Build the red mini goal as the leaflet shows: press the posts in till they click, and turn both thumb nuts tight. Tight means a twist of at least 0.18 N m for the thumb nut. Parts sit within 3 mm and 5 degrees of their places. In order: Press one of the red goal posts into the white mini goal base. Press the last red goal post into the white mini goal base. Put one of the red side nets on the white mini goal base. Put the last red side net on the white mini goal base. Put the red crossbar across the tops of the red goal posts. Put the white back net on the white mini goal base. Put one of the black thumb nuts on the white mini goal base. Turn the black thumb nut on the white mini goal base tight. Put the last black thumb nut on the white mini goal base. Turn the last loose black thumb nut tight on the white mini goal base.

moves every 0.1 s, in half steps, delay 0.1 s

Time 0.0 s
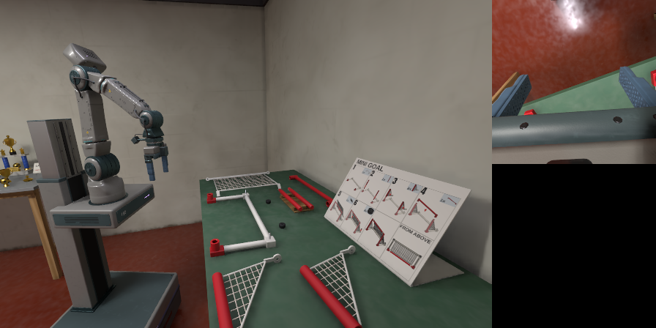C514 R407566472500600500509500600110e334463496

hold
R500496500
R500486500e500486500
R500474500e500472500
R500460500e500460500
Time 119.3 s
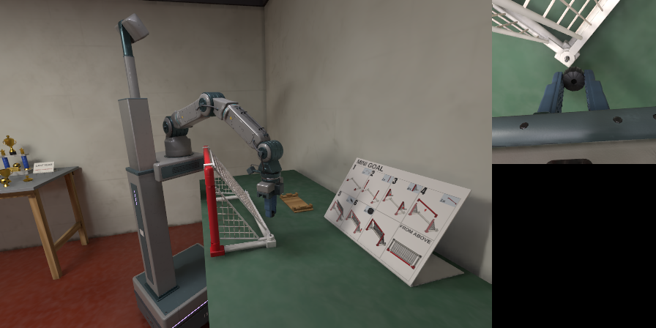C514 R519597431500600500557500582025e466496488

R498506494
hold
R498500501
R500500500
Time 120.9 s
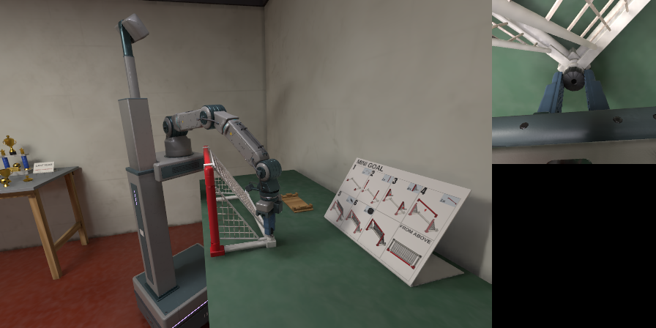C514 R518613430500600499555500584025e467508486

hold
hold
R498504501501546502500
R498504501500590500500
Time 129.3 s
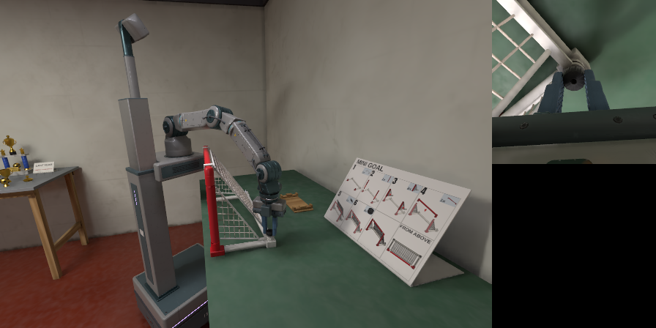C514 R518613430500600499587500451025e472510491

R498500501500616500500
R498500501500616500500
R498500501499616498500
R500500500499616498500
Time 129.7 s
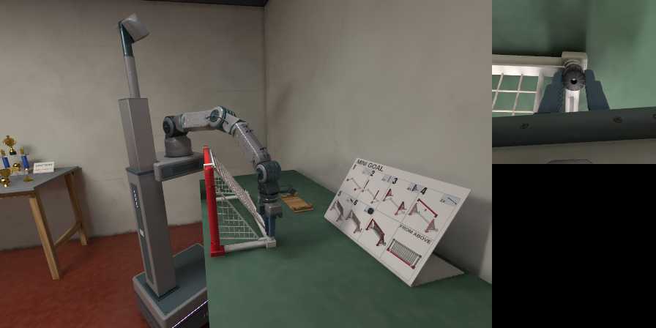C514 R518614430500600499523499403025e475512494

R500500500500616500500
R500498500500614500500
R500498500499590498500
R499498498500548500500
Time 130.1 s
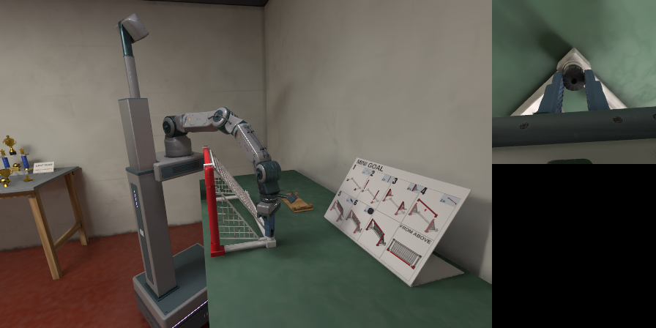C514 R518614430500600500446500416025e478513497

hold
hold
hold
R500498500500498500515
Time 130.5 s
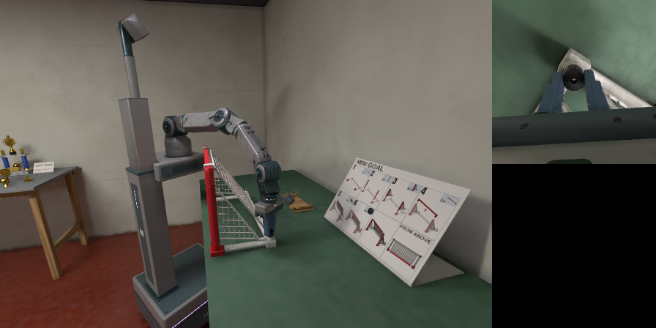C514 R518614430500600500436500423024e478514498

R500498500500498500512
R500500500
hold
R500500500500476500500
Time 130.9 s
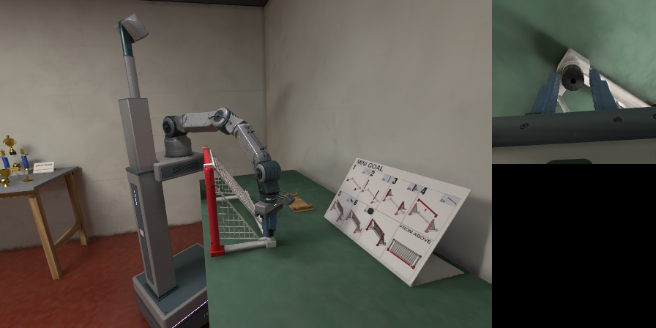C514 R518613430500600499436500423036e478514498

R498500501500432500500
R498500501500398500500
R500500500500386500500
R500498500500384500500
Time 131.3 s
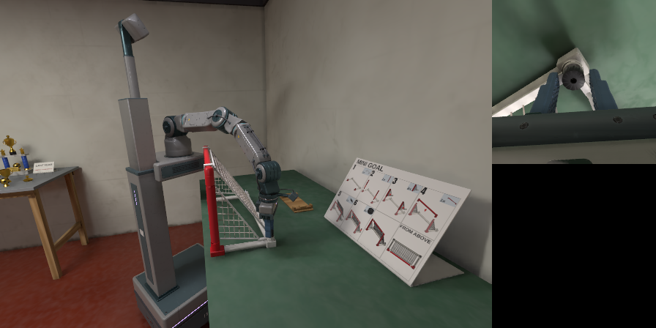C514 R518614430500600500472499404036e477513496

R501500502500384500500
R500500500500386500500
R500500500500386500500
R500498500500384500500e484492482
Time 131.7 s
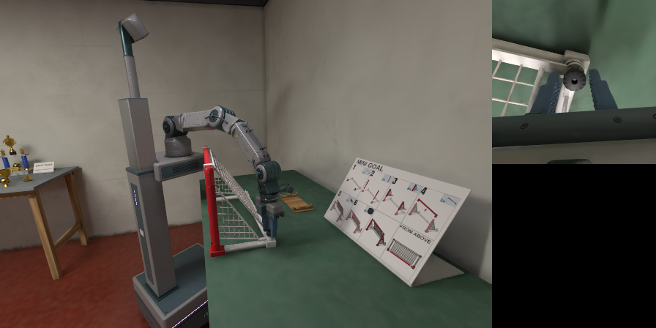C514 R518614430500600499551500414036e475511494

R498498501500384500500
R500500500500384500500
R500500500500386500500
R501500502500386500500
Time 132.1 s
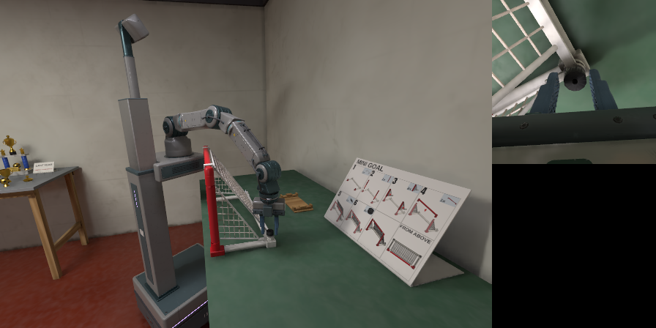C514 R518614430500600499599500490036e471510491

R500498500500384500500
R500500500500384500500
R500500500498386501500
R500500500498386501500
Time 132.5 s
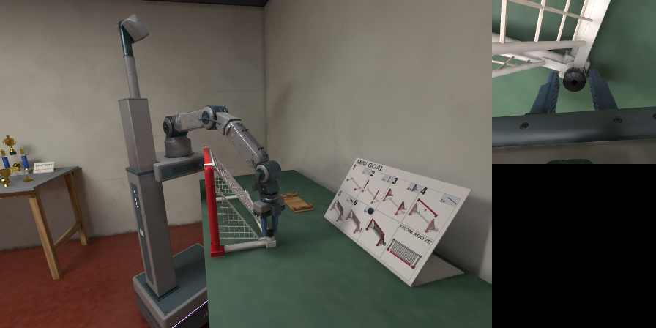C514 R518614430500600499575500566036e468509488

R500498500500384500500
R498500501501384502500
R500500500501384502500
R501500502500386500500
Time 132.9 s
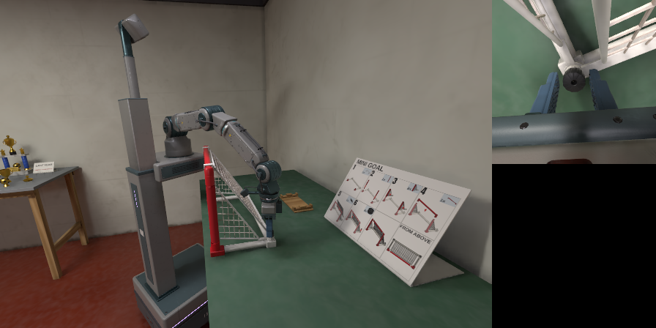C514 R518614430500600499503501600036e465509485

R500500500500386500500
R498500501500384500500
R500500500500384500500e478504484
R498500501500386500500
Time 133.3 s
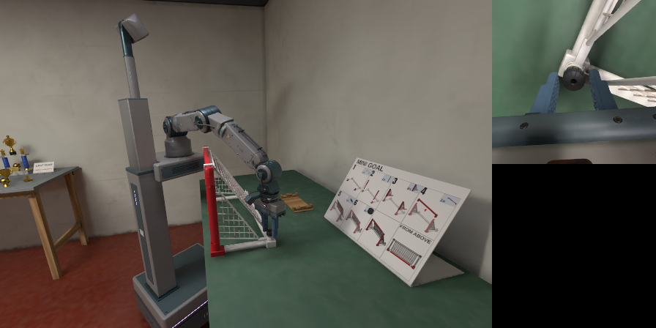C514 R518613430500600499429500570036e462510482

R500500500500386500500
R501500502500384500500
R500500500500384500500
R500498500500410500500
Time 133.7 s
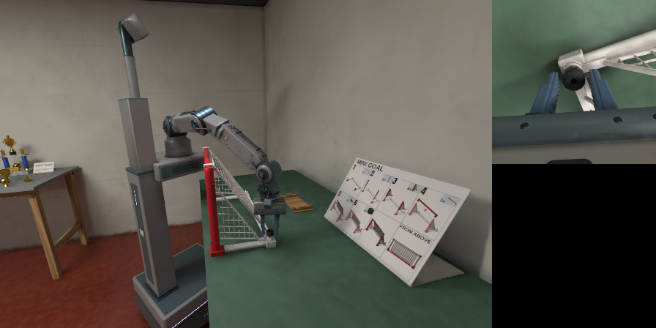C514 R518614430500600499400500495036e459512479

R500498500500454500500
R500500500
hold
R500500500500500500463
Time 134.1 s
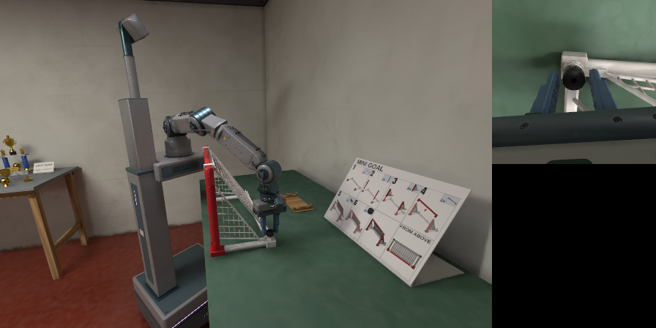C514 R518613430500600499406500465036e457512478

hold
hold
hold
R500500500500526500500
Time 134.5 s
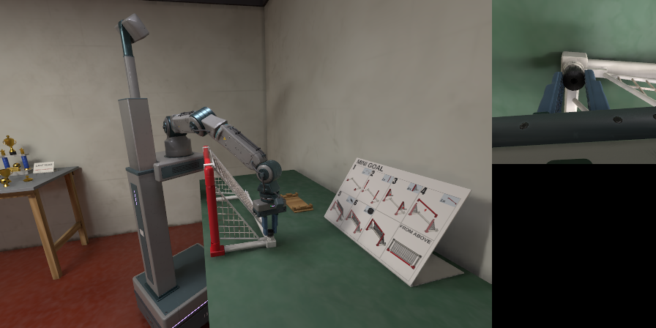C514 R518613430500600499406500465025e457512478

R500500500500568500500
R500500500499602498500
R498500501499614498500
R498500501500616500500
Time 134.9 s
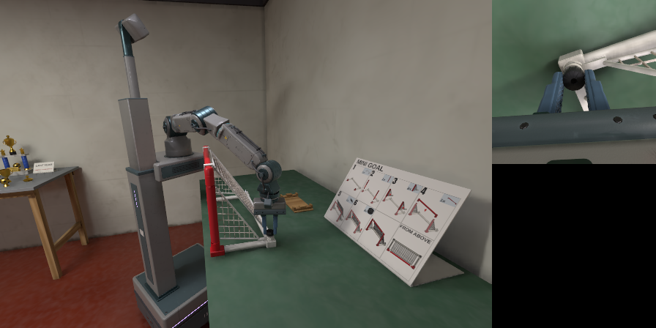C514 R518613430500600499401500516025e459511479

R498500501500616500500
R498500501500614500500
R498500501500614500500e508498507
R498500501500616500500
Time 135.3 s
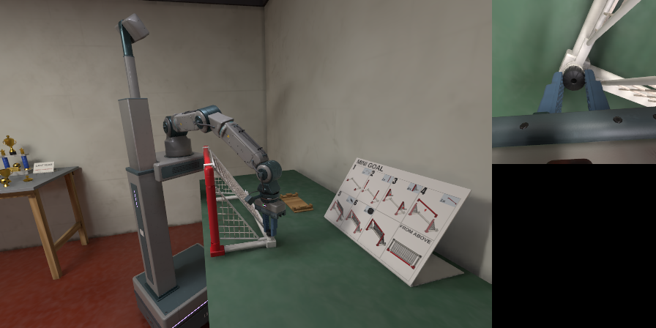C514 R518613430500600499444501583025e462510482

R498500501500616500500
R497500502500616500500
R497500502500616500500
R497500502500616500500
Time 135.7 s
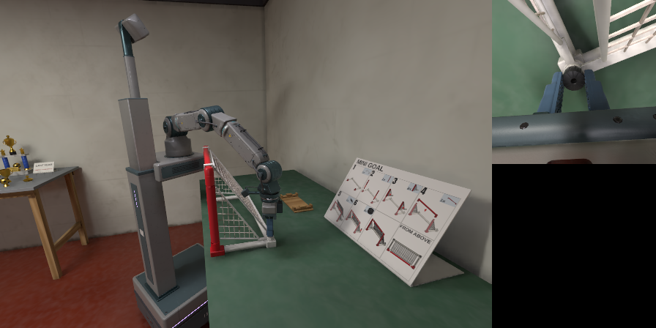C514 R518613430500600499523501597025e465510484

R497500502500614500500
R497500502500614500500
R497500502500616500500
R497500502500616500500
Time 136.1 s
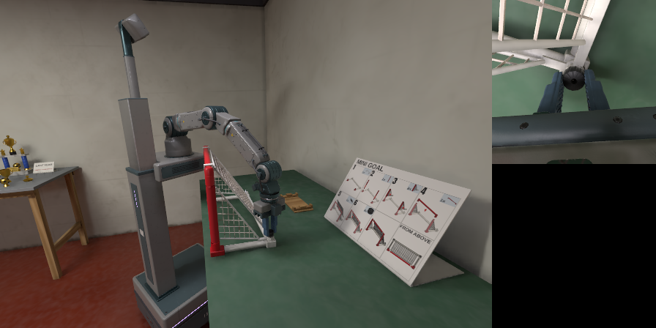C514 R518613430500600499587500550025e468509487

R497500502500616500500
R497500502500616500500
R497500502502616499500
R498500501502616499500
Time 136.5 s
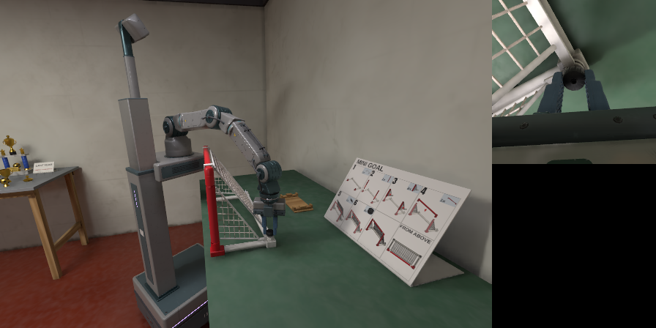C514 R518614430500600499598500480025e471510491

R498500501500614500500
R498500501500614500500
R498500501500616500500
R498500501500616500500
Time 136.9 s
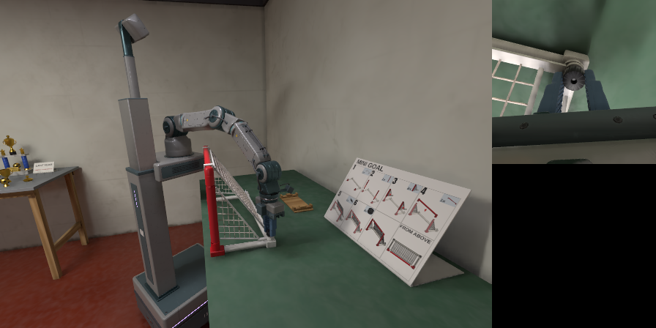C514 R518614430500600499543500410025e474511493

R498500501500616500500
R498500501500614500500
R500500500500614500500
R500500500500590500500
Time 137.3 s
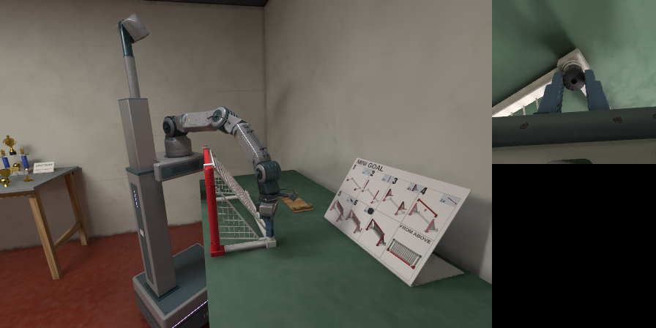C514 R518614430500600500463500407025e477513496

R500500500500548500500
hold
hold
hold
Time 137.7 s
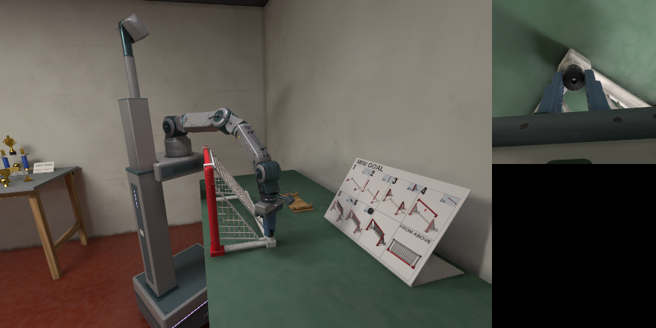C514 R518614430500600499436500423025e478514498

R500500500500500500515
R499500498500500500512
hold
hold
R500500503500476500500
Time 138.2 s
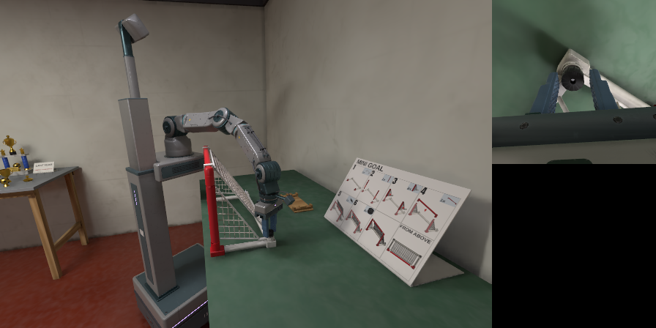C514 R518614430500600499436500423037e478514497

R500500503500432500500
R500498500498398501500
R500498500500386500500
R500500500500384500500
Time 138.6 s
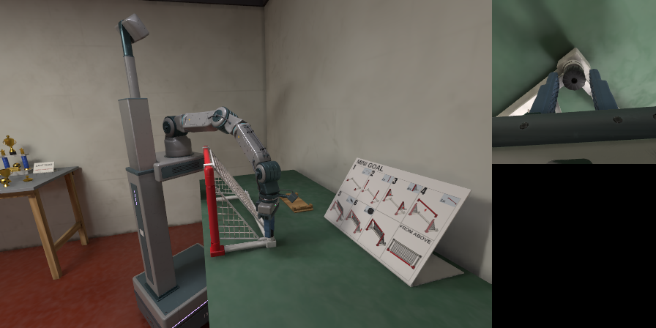C514 R518614430500600500462500407037e477513496

R500500500500384500500
R500500500500384500500
R500498500500384500500
R500498500500386500500
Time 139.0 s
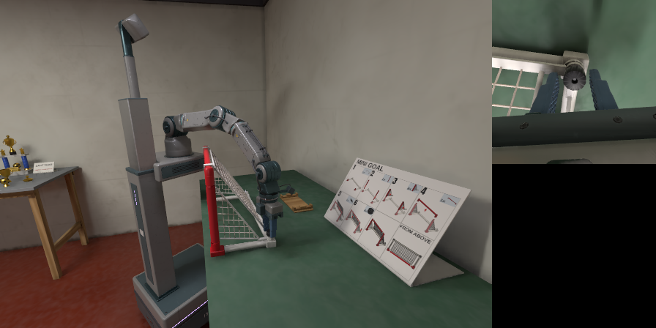C514 R518614430500600499552499414037e475511494

R500500500500386500500
R501502502500384500500
R500500500500384500500
R498498501498384501500
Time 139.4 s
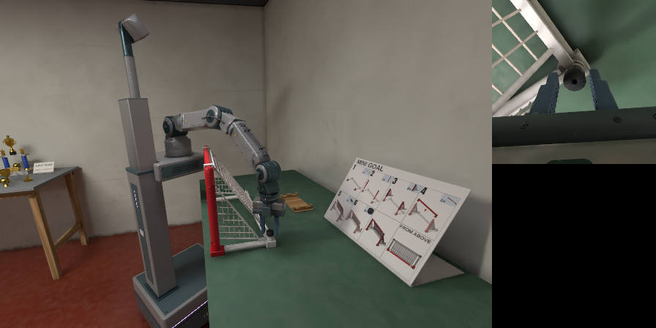C514 R518614430500600499598499479037e472510491

R498498501498386501500e482494481
R501500502501386502500
R499500498501386502500
R500500500500384500500
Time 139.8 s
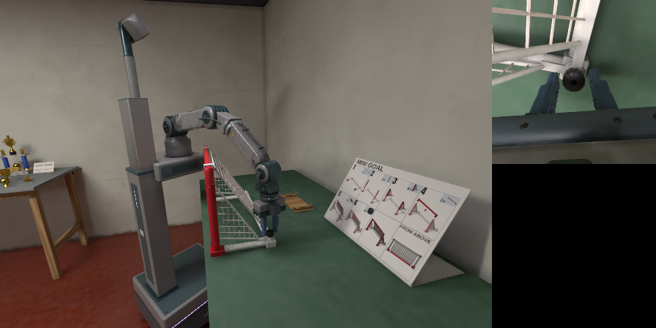C514 R518613430500600499582501558037e468509487

R500500500500384500500
R500500500500384500500
R500500500500386500500
R501500502500386500500
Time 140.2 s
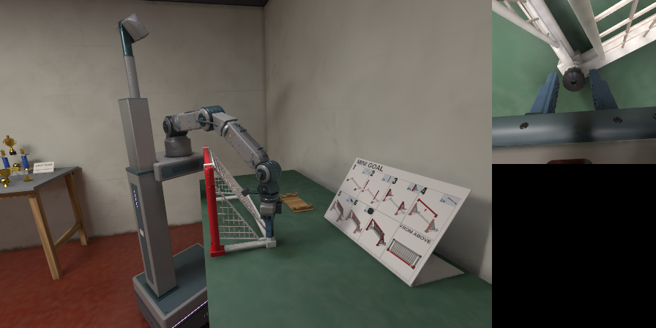C514 R518614430500600499513501599037e465510484

R498500501500384500500
R500500500500384500500
R500500500500386500500
R501500502498386501500
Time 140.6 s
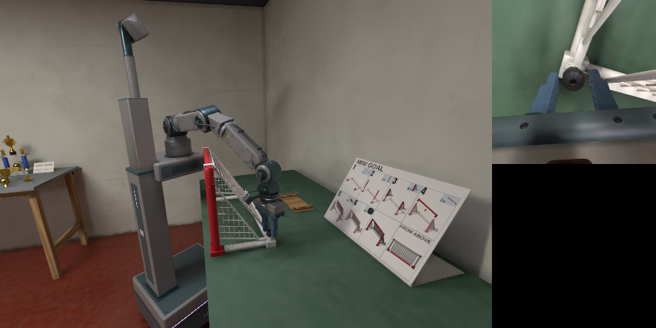C514 R518614430500600499436501577037e462510482

R498500501498384501500
R500498500500384500500
R500498500500384500500
R500500500500410500500
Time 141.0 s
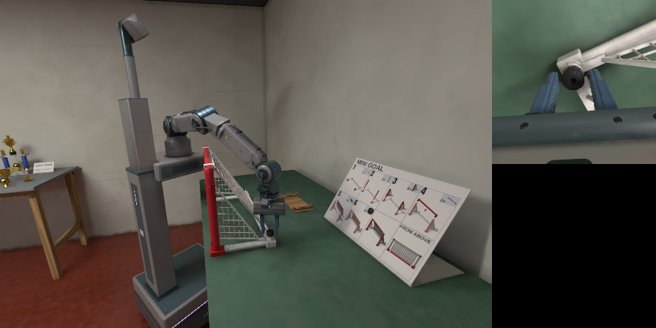C514 R518614430500600499400500506037e459511479

R501500502500454500500
hold
hold
R499500498500500500463
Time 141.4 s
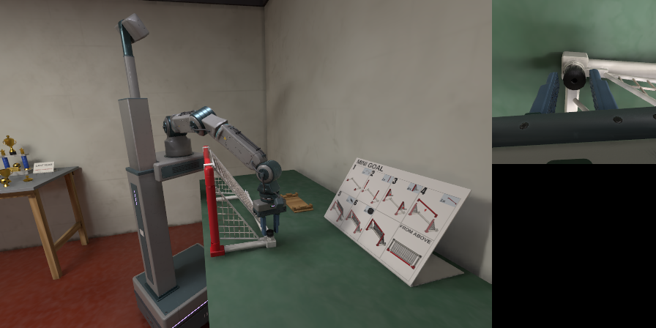C514 R518614430500600499406500465037e458512478

hold
hold
hold
R498500501500526500500
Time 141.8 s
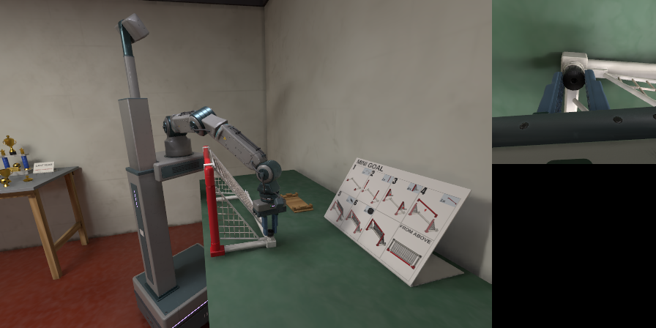C514 R518614430500600499406500465025e458512478

R498500501500568500500
R498500501500602500500e509494508
R498500501500614500500
R498500501500616500500
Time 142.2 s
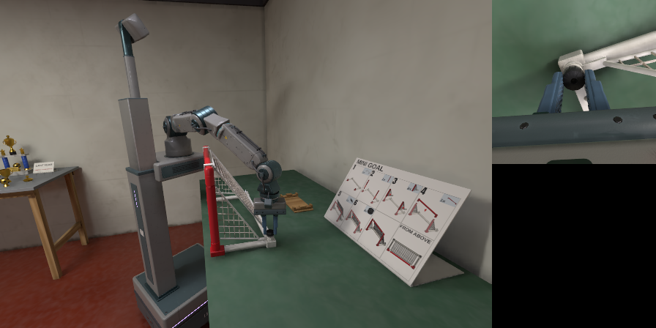C514 R518614430500600499401500515025e459511479

R498500501500616500500
R498500501499618498500
R498500501499618498500
R498500501500616500500
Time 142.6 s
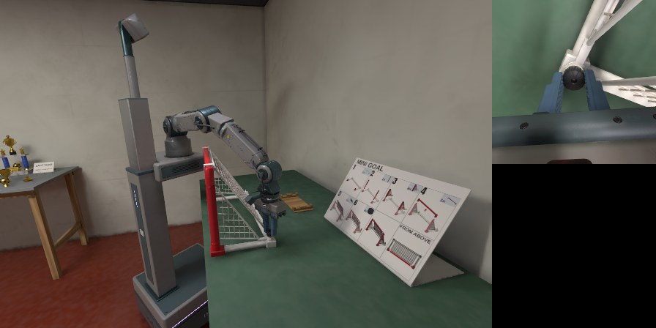C514 R518614430500600499444501583025e462510482

R498500501500616500500
R497500502500616500500
R497500502500616500500
R497500502500616500500
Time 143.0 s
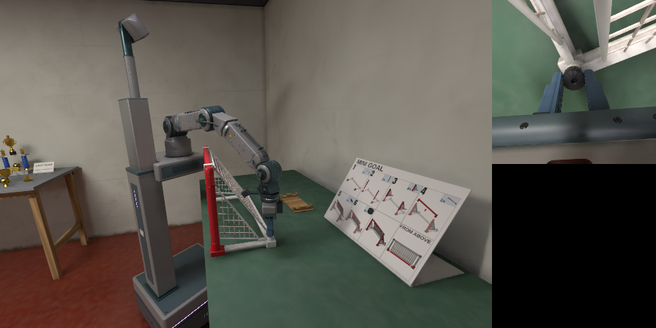C514 R518614430500600499523501597025e465510485

R497500502500616500500
R497500502500616500500e511498511
R497500502500616500500
R497500502500616500500
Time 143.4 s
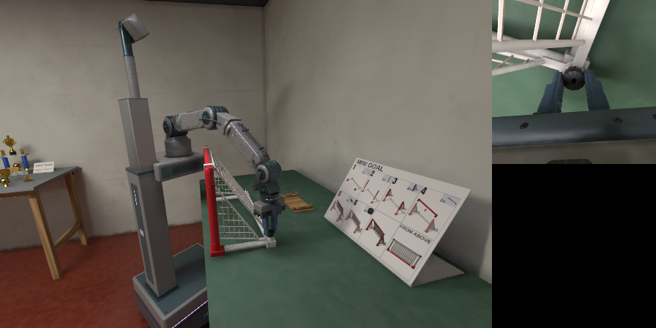C514 R518614430500600499587500549025e468509488

R497500502500616500500
R497500502500616500500
R497500502500616500500
R497500502500616500500
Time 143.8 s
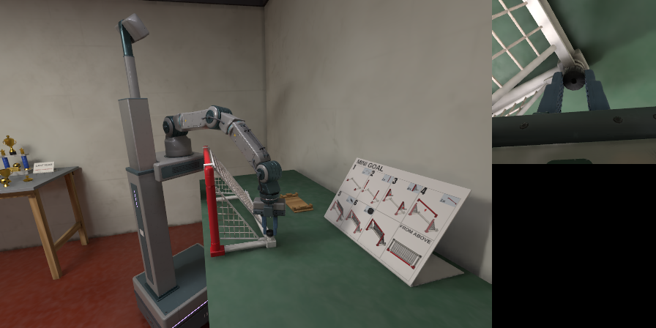C514 R518614430500600499595500470025e472510491

R498500501500616500500
R498500501499616498500
R498500501499616498500
R498500501499614498500
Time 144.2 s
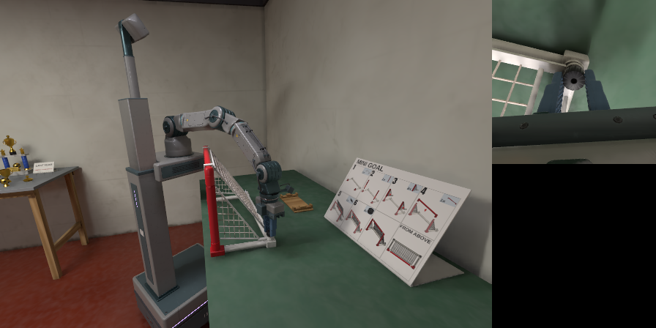C514 R518614430500600499543500410025e474511494

R498500501499614498500
R498500501500616500500
R498500501500616500500
R497500500500590500500
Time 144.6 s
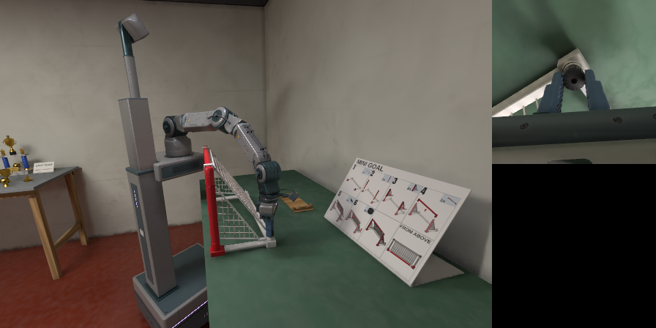C514 R518614430500600499463499407025e477513496

R499500498500548500500
hold
hold
hold
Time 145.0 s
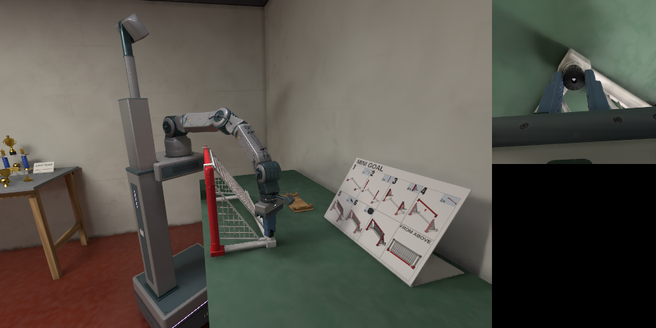C514 R518614430500600499436500423025e478514498

R500500500500498500514
R500500500500498500511
hold
hold
